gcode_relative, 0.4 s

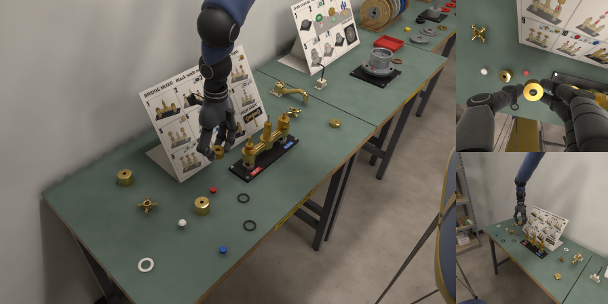R 687 -125 159, 1 2 -100, -10 -100 -2, 28, tips 0 -26 176, 15 25 177, -15 25 178. Camera 312 507 844, 34 -64 -69, -88 -47 0

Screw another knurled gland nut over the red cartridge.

G91 G1 X-33.1 Y-73.4 Z12.7 A-0.1 B-0.1 C31.2 S12.8
